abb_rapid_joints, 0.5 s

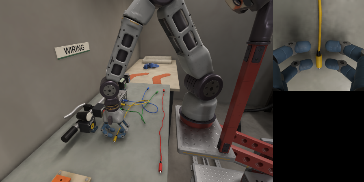R joints -25 27 128 1 26 -160, 672 177 11, -1 0 -100, -100 -7 1, 22, tips 19 -19 130, 18 19 131, -18 19 131, -18 -19 131. Torso joints 387. Base. Camera 452 629 469, 22 -88 -42, -97 -22 -3
MoveAbsJ [-24.7,27.1,128.0,0.7,25.6,-160.1], vmax, fine, tool0;
g_MoveTo 22.3;
Set_thumb [18.8,-19.4,130.2];
Set_index [18.4,18.9,130.6];
Set_middle [-18.4,19.3,130.6];
Set_ring [-18.4,-18.7,130.6];
Set_torso [386.9];
Set_base [0.0,0.0,0.0];

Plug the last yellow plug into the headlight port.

MoveAbsJ [-24.7,28.9,128.4,0.7,23.2,-160.1], vmax, fine, tool0;
Set_thumb [18.8,-19.5,130.2];
Set_index [18.4,19.0,130.5];
Set_middle [-18.4,19.4,130.6];
Set_ring [-18.4,-19.4,129.9];
Set_base [0.0,-0.2,0.0];
